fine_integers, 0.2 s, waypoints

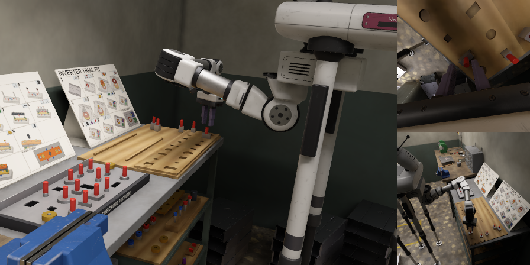R 606 -305 948, 0 0 -100, 94 -35 0, 30. Camera -31 1107 1294, 42 -87 -25, -89 -45 9
60638,-30472,94773,-25820,-17864,28,3023

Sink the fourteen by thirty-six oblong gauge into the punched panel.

60719,-30969,94778,-25848,-17941,67,3023
